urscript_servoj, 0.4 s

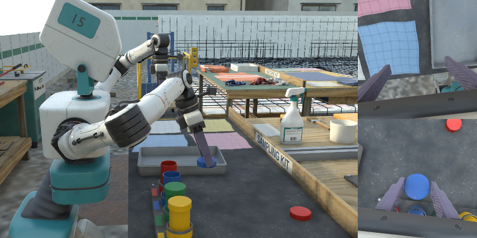R joints 124 53 -97 115 -80 91 -119, 453 -223 150, 34 0 -94, 0 -100 0, 60. L joints 141 58 -102 105 -55 113 -129, 348 293 228, 0 0 -100, 0 -100 0, 128. Torso joints 216. Base. Camera 232 -1326 558, 12 96 -24, 99 -12 0
servoj([2.1676, 0.9329, -1.6843, 2.0158, -1.3997, 1.5844, -2.0688]) # right
rq_move(136) # right
servoj([2.4692, 1.0174, -1.7861, 1.8346, -0.9532, 1.9727, -2.2452]) # left
rq_move(0) # left
set_torso([0.216])
set_base([0.000, 0.000, 0.0000])

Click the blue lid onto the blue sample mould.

servoj([2.2458, 1.0520, -1.6633, 2.2074, -1.3209, 1.6303, -1.9893]) # right
rq_move(151) # right
servoj([2.4708, 1.0154, -1.7852, 1.8317, -0.9523, 1.9750, -2.2454]) # left
set_torso([0.215])
set_base([0.000, 0.000, 0.0002])
